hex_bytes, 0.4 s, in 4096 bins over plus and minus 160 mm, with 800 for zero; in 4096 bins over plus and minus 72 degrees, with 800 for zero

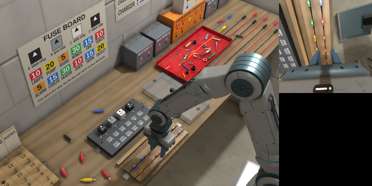R 81 1097 753, -1 100 0, 75 1 -66, 38. Base. Camera 1150, 1 72 69, 100 -1 0

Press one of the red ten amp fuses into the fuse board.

80180481A800800800A7E800800800
